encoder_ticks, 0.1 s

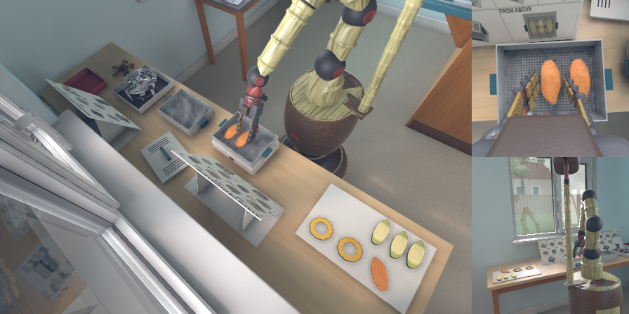R joints 13 -20 43 116 26 20 -44, 482 -64 842, 40 6 -92, 14 -99 0, 55. Torso joints 55. Base. Camera 851 485 1780, -25 -45 -86, -76 64 -11
2200,1820,2539,3373,2341,2276,1548,55,55,0,0,2048

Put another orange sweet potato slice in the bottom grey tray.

2187,1805,2470,3390,2267,2334,1639,58,55,0,0,2048
